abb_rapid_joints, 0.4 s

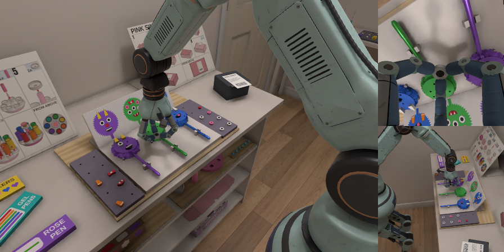R joints 5 32 102 2 39 -34, 483 -46 80, -1 1 -100, 89 45 -1, 19, tips 0 -19 132, 15 8 132, -15 8 132. Torso joints 272. Base. Camera 60 393 606, 44 -65 -62, -80 -59 4
MoveAbsJ [5.4,32.0,101.6,1.8,39.0,-33.8], vmax, fine, tool0;
g_MoveTo 19.3;
Set_thumb [0.0,-19.2,131.8];
Set_index [14.9,8.2,132.0];
Set_middle [-14.8,8.0,131.6];
Set_torso [272.0];
Set_base [0.0,0.0,0.0];

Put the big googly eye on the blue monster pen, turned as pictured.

MoveAbsJ [14.4,37.5,90.7,3.1,44.4,-58.0], vmax, fine, tool0;
g_MoveTo 4.2;
Set_thumb [0.0,-15.5,129.9];
Set_index [8.9,4.5,128.7];
Set_middle [-9.1,5.1,128.6];
Set_base [0.0,0.1,0.0];
